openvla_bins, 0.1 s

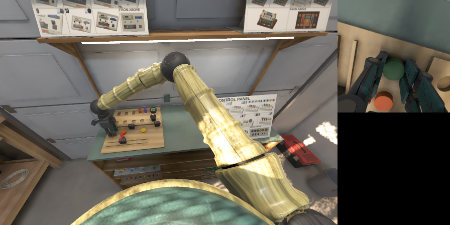R -393 136 792, 0 73 69, -10 -68 72, 33. Base. Head -10 44. Camera 1519, 0 -72 -69

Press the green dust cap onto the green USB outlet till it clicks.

128 124 125 128 128 128 52 128 128 128 128 128
